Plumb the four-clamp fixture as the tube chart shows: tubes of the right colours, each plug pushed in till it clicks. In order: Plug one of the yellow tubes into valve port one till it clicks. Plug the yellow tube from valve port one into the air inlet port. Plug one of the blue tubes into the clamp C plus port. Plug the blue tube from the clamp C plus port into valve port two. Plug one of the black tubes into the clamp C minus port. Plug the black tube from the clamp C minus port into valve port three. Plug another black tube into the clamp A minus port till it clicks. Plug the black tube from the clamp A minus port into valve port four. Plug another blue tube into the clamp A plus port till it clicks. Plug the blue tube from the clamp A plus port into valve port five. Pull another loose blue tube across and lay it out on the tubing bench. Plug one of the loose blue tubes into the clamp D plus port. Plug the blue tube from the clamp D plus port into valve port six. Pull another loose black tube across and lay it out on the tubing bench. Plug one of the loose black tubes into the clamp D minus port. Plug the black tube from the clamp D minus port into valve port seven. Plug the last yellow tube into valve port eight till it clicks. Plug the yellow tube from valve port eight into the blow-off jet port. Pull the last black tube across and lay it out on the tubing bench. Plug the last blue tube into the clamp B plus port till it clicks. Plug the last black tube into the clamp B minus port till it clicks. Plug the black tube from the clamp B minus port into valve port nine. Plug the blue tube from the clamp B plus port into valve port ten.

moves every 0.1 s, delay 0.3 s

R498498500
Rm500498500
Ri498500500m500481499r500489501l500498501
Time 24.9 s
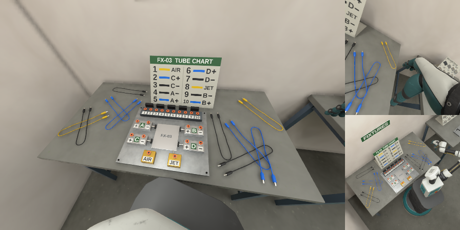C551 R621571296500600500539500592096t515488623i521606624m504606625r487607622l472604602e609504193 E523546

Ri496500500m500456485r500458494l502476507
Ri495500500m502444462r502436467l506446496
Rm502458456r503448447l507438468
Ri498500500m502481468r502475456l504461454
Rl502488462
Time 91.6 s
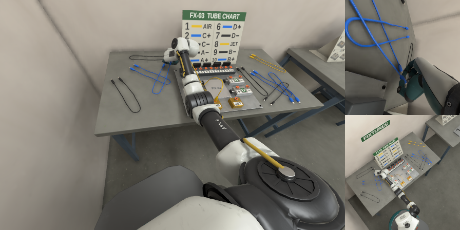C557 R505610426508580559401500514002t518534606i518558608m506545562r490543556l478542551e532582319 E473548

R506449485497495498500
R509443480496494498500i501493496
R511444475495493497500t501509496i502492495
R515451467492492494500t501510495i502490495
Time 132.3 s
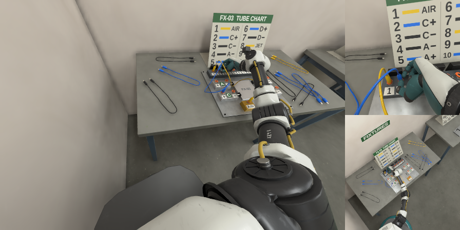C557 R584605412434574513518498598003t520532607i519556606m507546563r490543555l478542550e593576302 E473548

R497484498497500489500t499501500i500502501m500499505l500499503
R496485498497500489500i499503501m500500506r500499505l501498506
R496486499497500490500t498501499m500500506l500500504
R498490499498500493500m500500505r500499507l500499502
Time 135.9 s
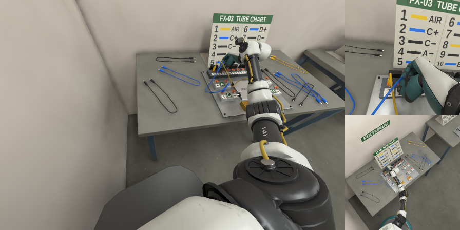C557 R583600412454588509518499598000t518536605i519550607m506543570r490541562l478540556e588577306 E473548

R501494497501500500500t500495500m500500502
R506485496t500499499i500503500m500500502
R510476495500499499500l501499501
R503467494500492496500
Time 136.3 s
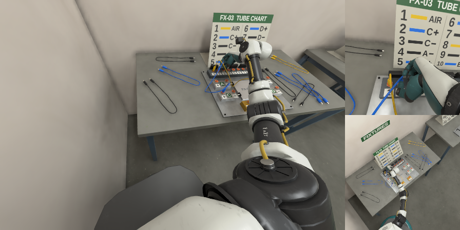C557 R583600412454588509518499598010t518529608i518564608m506543573r490541565l478540558e589576305 E473548

R490464493500483492500
R476466492500476488500
R467472491500473486500
R460479490502473486500
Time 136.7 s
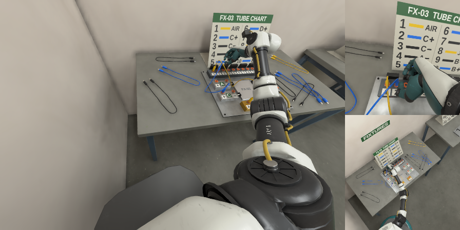C557 R584588410458591504506498600011t518528607i518566608m506543574r490541566l479539560e587571308 E473548

R457484489503473486500
R454489488505472486500
R450493488506472487500
R448496488507472488500
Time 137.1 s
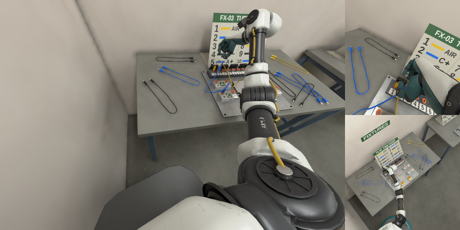C557 R570580406477597494469499595011t518529607i518566608m506543574r490541566l479539560e577568316 E473548

R447497488508472489500
R446498487510472490500
R446498486511473491500
R447498486511473492500
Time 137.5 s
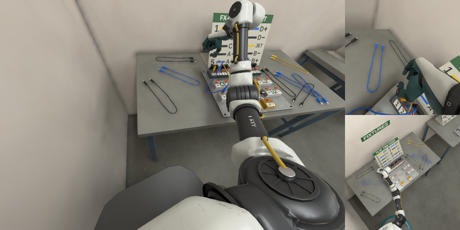C557 R550578402497600499433499575011t518529607i518566608m506543574r490541566l479539560e565572319 E473548

R446498486512472493500
R447499487512472494500
R447499487513472495500
R449499487514473497500
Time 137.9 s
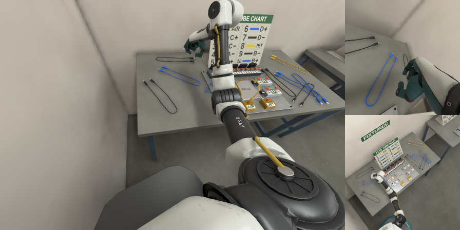C557 R529578398507598516410499543011t518529607i518566608m506543574r490541566l479539560e553578320 E473548

R450500487514473499500
R452503487514472500500
R454508488514472501500
R459515489514472503500
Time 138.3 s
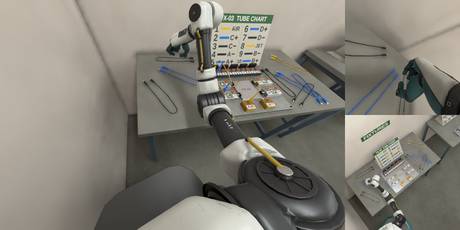C557 R507579394502593537400500505011t518529607i518566608m506543574r490541566l479539560e541583319 E473548

R463522490514472504500
R468530491513472505500
R471536492513472507500
R479536493511475507500
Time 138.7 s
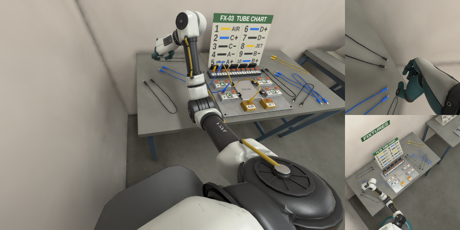C557 R490584391481584552406500466011t518529607i518566608m506543574r490541566l479539560e535589315 E473548

R486531495509480507500
R492527496505487504500
R495523497
R497514498
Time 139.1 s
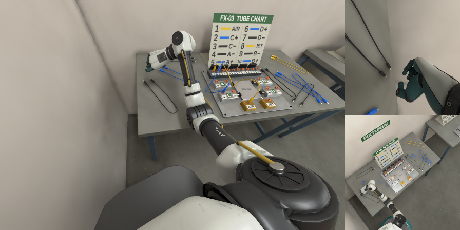C557 R479598389455572553423500436011t518529607i518566608m506543574r490541566l479539560e536594312 E473548

R499506499
R500501499
R500500499
hold
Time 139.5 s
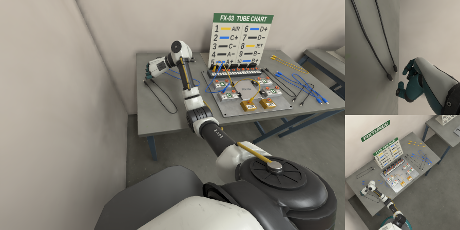C557 R478606388452571552427500432011t518529607i518566608m506543574r490541566l479539560e535596310 E473548

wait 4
R500498499
hold
hold
R500505499500499500500
R499512500500498500500
R499516500500498500500
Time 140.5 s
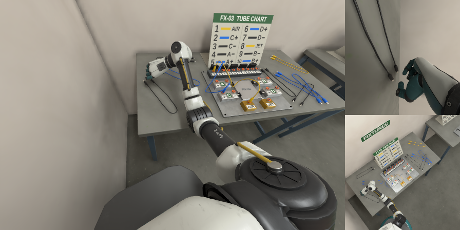C557 R478606388452571552426500432011t518529607i518566608m506543574r490541566l479539560e535596310 E473548

R499515500501498500500
R500513499
R500510498
R500507498
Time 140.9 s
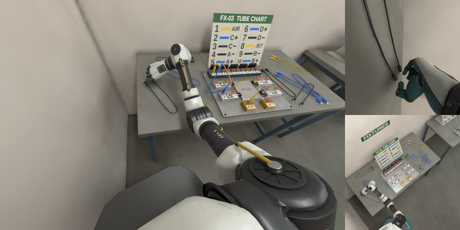C557 R478611389451571550428500430011t518529607i518566608m506543574r490541566l479539560e535596310 E473548

R499505499t500505500i500495500
R499503499
R500502499i500495500
Ri500495500
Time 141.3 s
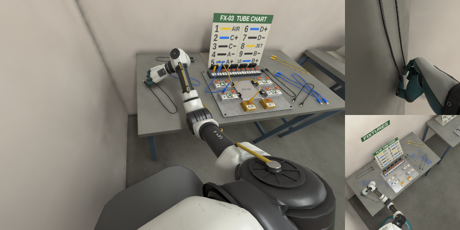C557 R478616389451571551429500430011t518529607i518566608m506543574r490541566l479539560e535598309 E473548

Ri501495500
R500501499t501502500i501495500
Rt501500500i500499500
R500499499t501504497i501495497m500500498r500500499l500500499
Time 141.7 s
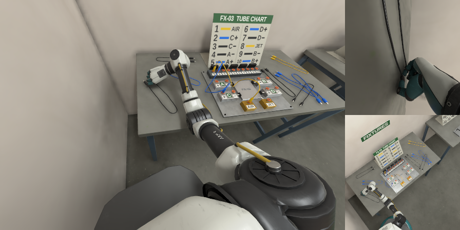C557 R477617389450570551429500430004t517533607i518561608m506543574r490541566l479539560e535598309 E473548

R500496499t502510494i502490494m500500497r500500497l500500497
R500490499t502514492i503486492m500500497
R500485499t501512493i502488493m500500497r500500497l501500497
R500482498t500509496i501491496m500500497r500500497l501501497
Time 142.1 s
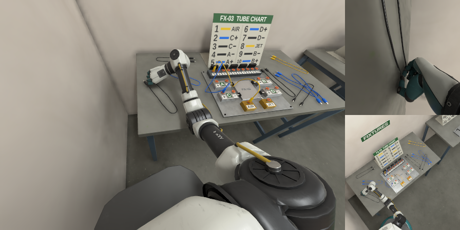C557 R477617389451571550429500430002t518534606i518558607m506544573r490541565l479539559e535597309 E473548

R500482498t500507497i501493497m500500497
R500487499m500500497r500500497l500500498
Rm500500497r500500497l500500498
Rm500500497l500500498
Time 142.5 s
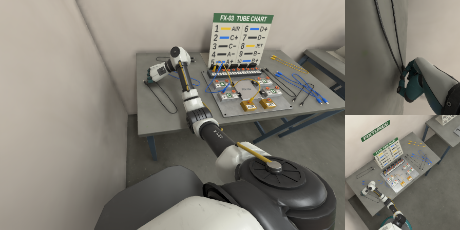C557 R478612389451571551429500430001t518534606i518558608m507544570r490540561l479540555e535596310 E473548

hold
Rm500500497r499501498l500501499
R501492498501499500500
R503480498503497500500
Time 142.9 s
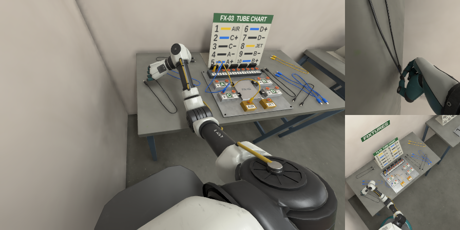C557 R478610389451571551429500430001t518534606i518558608m507544566r491540558l479540553e535596310 E473548

R507465498505496499500m500501499r500502499l500501499
R513452497508494499500
R521444496510494497500
R527443494512494496500i502492496
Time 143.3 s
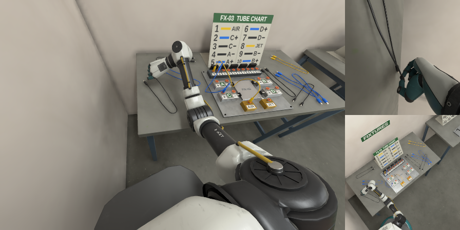C557 R479605389449569551430502428002t518534606i518558608m507544563r490541557l478541552e536595311 E473548

R535448492512496494500t501509496i502491495
R545457490511498492500t501511495i502489494
R553469490509501491500t501512494i502488493
R559482489507503489500t502514492i503487491
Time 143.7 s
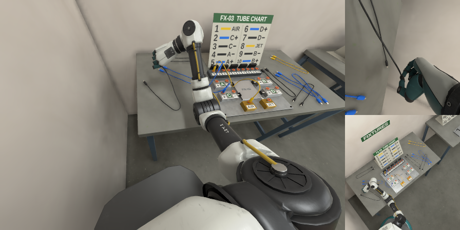C557 R488583387448564557437516424002t518534606i519557608m507545563r490543556l478542551e541589315 E473548

R561492488505505488500t502515491i503486490
R562496488503506487500
R562498488500507486500i503486491
R561498488498508486500
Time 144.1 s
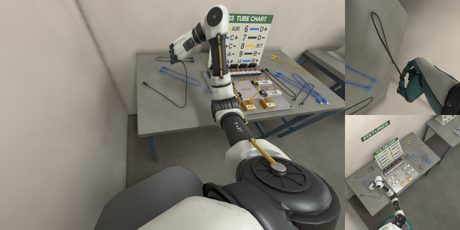C557 R510573384459563566439534429002t518534606i518557608m507545563r490543556l478542551e558584316 E473548

R559498489495510488500
R557498490490513491500t501514493i503487492
R552498491485516496500t500512494i502489493
R543498492483519502500t500507496i502493496m500501499r500501499
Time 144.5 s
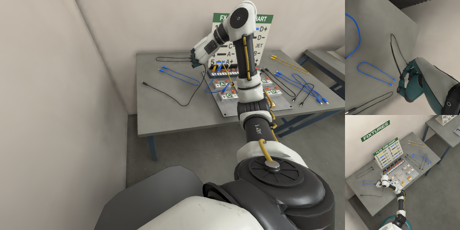C557 R537573379478569569439546435002t518534606i519557608m507545563r490543556l478542551e581578310 E473548

R537498493481522505500
R533498493481523507500
R530499494481523508500
R528499494482523508500
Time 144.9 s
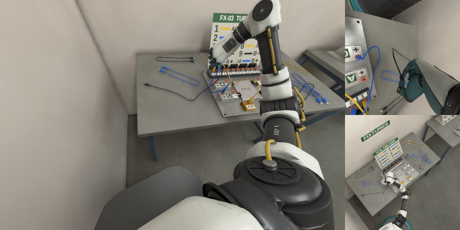C557 R557573376495583556426535443002t518534606i519557608m507545562r490543556l478542551e595568304 E473548

R526499494482523508500
R524500494482523508500
R522501495482522508500
R521502495482522509500
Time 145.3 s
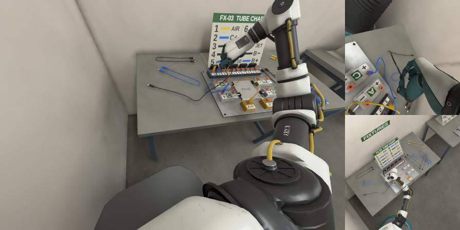C557 R570574373500595533407512464002t518534606i519557608m507546562r490544555l478542551e600562300 E473548

R520502495482523509500
R519503495481523509500
R518504495481522509500
R516505495481521509500
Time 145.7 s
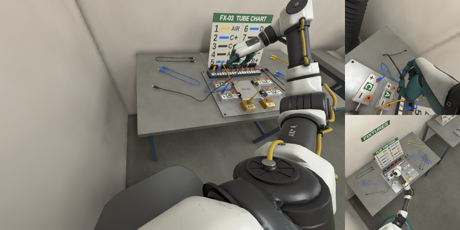C557 R579575371494600508400494495002t518534606i520557608m507546562r490544555l478542551e603558298 E473548

R515506495481521509500
R514507495480520510500
R513507495480520510500
R511509495480519510500
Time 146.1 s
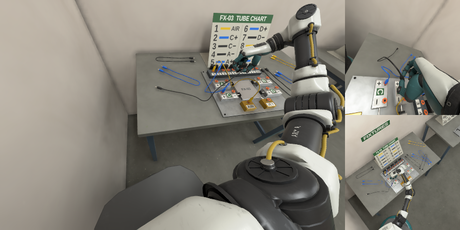C557 R586578368479597484406485529002t518534606i520557608m507546562r490544555l478542551e604556297 E473548

R510510495479519510500
R508513495478519511500
R506519495481516508500
R505528495484512505500
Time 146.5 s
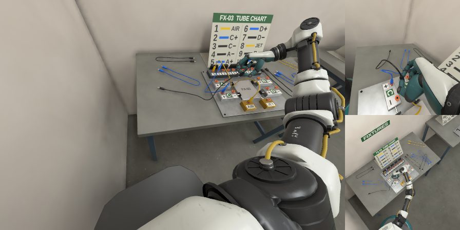C557 R590581367459585466420484558002t518534606i520557608m507546562r490544555l478542551e605556296 E473548

R503531495488508502500
R500528496492504500500
R498519496496502499500t501506497m500500501
R498510496498501499500t501508497
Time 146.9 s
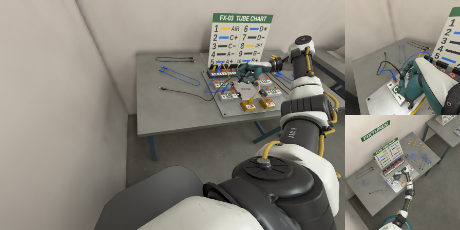C557 R593591366442569457436494577002t518534606i520557608m507546562r490544555l478542551e604559297 E473548

R499503496
Ri500492496
hold
R498498497
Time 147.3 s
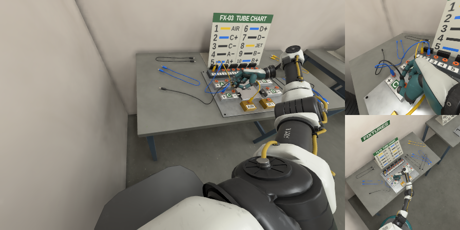C557 R593598365441567454438500579002t518534606i520557608m507546563r490544555l478542551e602563298 E473548

hold
hold
hold
hold
hold
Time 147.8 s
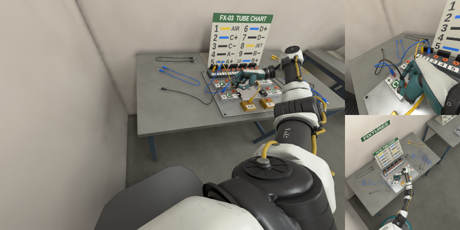C557 R593598365441567454438500579002t518534607i518557608m507546563r490544555l478542551e602563298 E473548

R498497495
R497497495
hold
R498498497
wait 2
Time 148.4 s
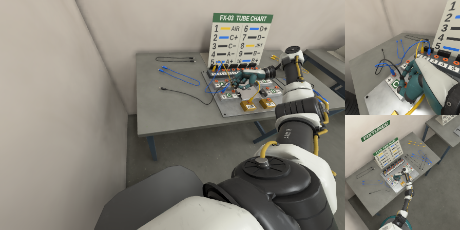C557 R593598365441567454438500579002t518534607i518557608m507546563r490544555l478542551e603563297 E473548

R499499497500500501500
R500501498501500502500
R500503499502500503500
R499503498t500507496i501493496
R499503497500500501500
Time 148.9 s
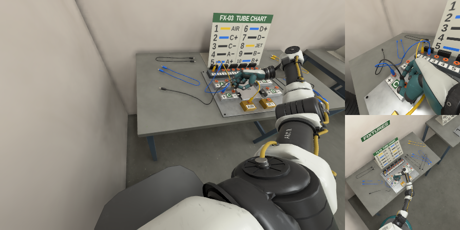C557 R593599365441566454438499579002t518534607i518557608m507546563r490544555l478542551e602563298 E473548

R498501497
R497500497
R498499496
R499499495
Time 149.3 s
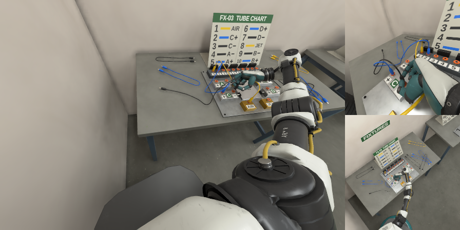C557 R593601365439565455438497579002t518534607i518557608m507546563r490544555l478542551e600564299 E473548

R499499496
R499499497
R498500498
R498500497
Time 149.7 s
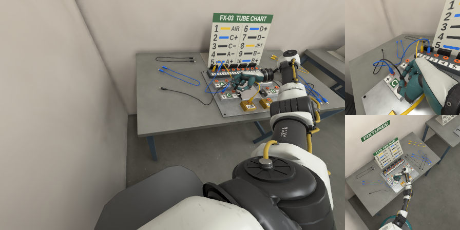C557 R593601365439565455438497579003t517534607i518557608m507546563r490544555l478542551e600564300 E473548

R498501496t501508496
R498502496t501509496i502491496
Rt501511495i502490495
Rt500512494i502489494
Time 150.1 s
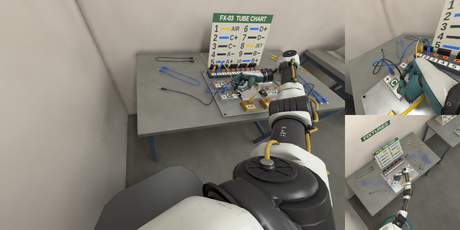C557 R593602365439565455438497579003t518534606i518557608m507546563r490544555l478542551e599564300 E473548

Rt500513494i502488493
Rt501515492i503487492
hold
Rt501518490i503484490
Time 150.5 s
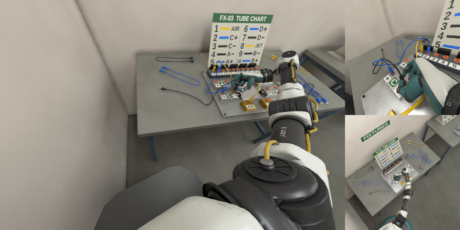C557 R593602365439565455438497579002t518534606i518557608m507546563r490544555l478542551e599565301 E473548

R498501497t502522486i505480486r500500501
R498503497t502523485i505479485
R498505497
R498506497
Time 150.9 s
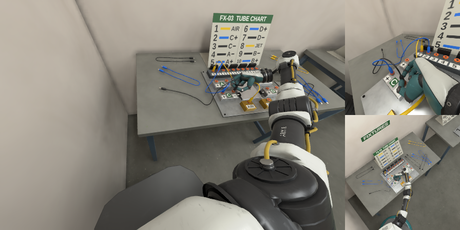C557 R593602365439565455438497579002t519534607i519557608m507546563r490544555l478542551e599565301 E473548

R498507497
R498508497
R498508497
R498507497
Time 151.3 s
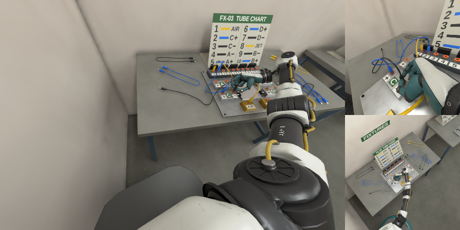C557 R594604366439565455438496579002t519534607i518557608m507546563r490544556l478542551e598565302 E473548

hold
R498503496
hold
hold
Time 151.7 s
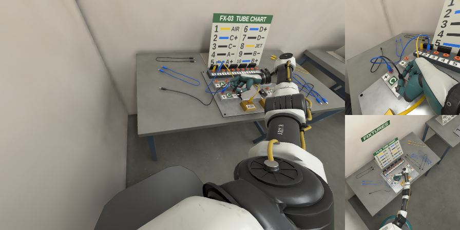C557 R594605366439565455438496579002t521534607i518557608m507546563r490544556l478542551e596565304 E473548

R498499497t500523485
R499496497500500500500t499516490i503486490m500499503r500499501l500499501
Rt497504498i500499497m500498507r500497506l501498505
R499495497t496495500i499508499m500500508r500497508l501497506
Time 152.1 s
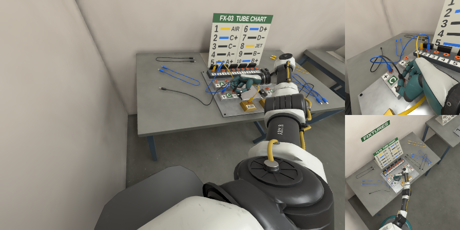C557 R594606366439565455438497579002t521534607i518557608m507546563r490544556l478542551e596565304 E473548

Rt496494501i499509500m500500506r500499505l501499507
R498494497501501500500t498492501i499509501m500500502r500500503
R502487500503502499500t500497500i500503501m500500502r500500502
R507476503507502498500m500499503l500500501
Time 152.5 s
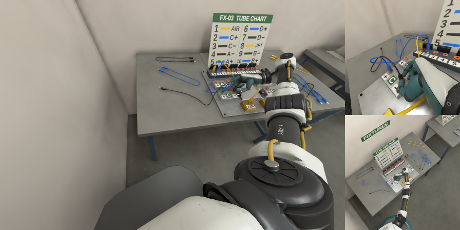C557 R594605366439565455438496579007t518531607i518563607m507545571r490540563l479539557e596564304 E473548

R504464505513498499500i500499500r500500502
R497458503519492500500
R489458500522486499500
R483463497524482497500
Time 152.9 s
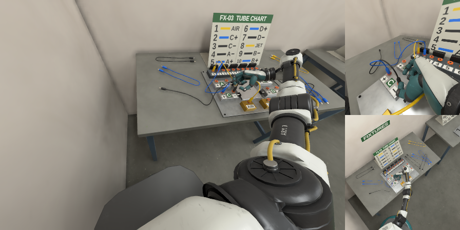C557 R596599368439569461440492579011t517528607i518566608m507544573r490540565l479539559e598563302 E473548

R479470496524481496500
R476475495523480496500
R473482495522479497500
R471488495522478498500
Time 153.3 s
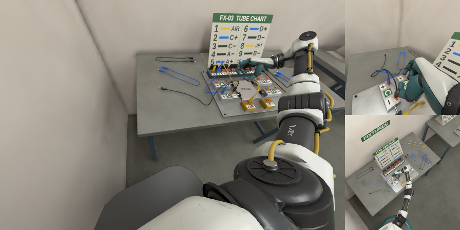C557 R591583370450583474422470555011t518528607i518565608m507543574r490541566l479539560e603558299 E473548

R469493495522478499500
R468496495522478499500
R467497495521478500500
R467497495522478502500
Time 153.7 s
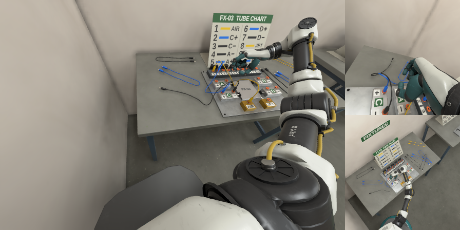C557 R580579369460591488409462518011t518528607i518565608m507543574r490541566l479539560e603558298 E473548

R467498495522478503500
R467498494522478503500
R467498494522479504500
R468498495522480504500
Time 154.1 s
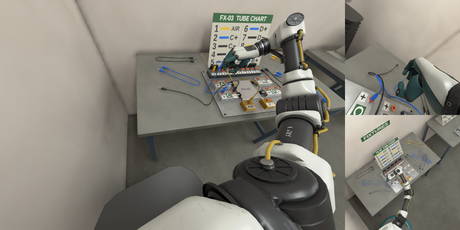C557 R567578369460591504410462477011t518528607i518565608m507543574r490541566l479539560e602561299 E473548

R468499495522480505500
R467500495523480506500
R469502495522483506500
R472505495520485506500
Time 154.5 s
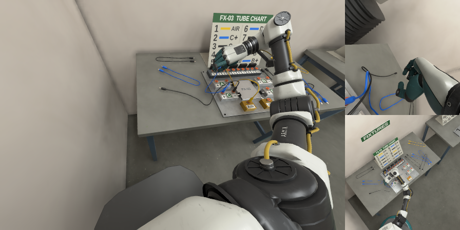C557 R555578368453587518422469445011t518528607i518565608m507543574r490541566l479539560e600564300 E473548

R477508496517488505500
R482510497513491504500
R490506498507495502500
hold
